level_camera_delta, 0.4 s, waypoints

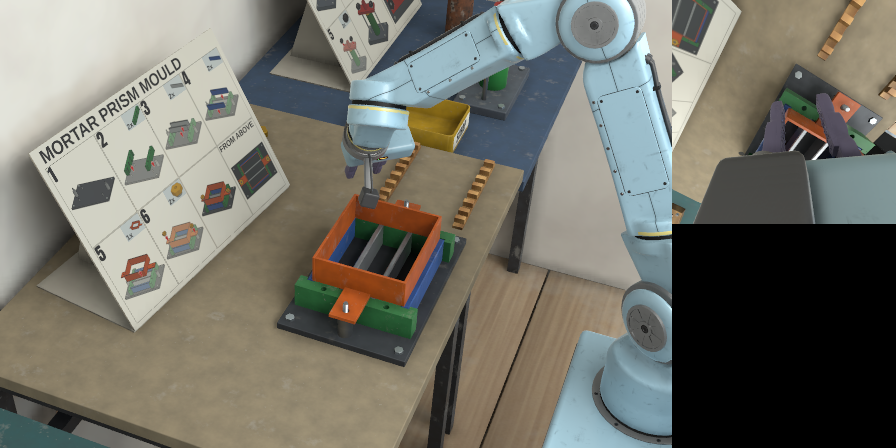R 44 962 1333, -15 89 43, 95 1 32, 33. Camera 1893, 1 63 78, 100 -2 0

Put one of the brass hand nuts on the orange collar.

R451522601508451504509
